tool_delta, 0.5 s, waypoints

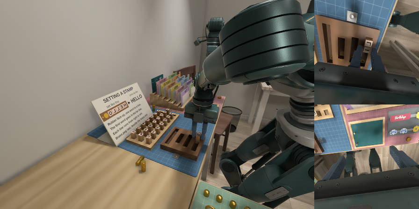R 273 156 791, 0 100 0, 38 0 92, 110. L 155 341 483, 0 100 0, 88 0 -47, 23. Base. Camera 387, 0 40 91, 100 1 0

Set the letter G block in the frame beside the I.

R500500500500500500500 L518421476500500438500 B499500500
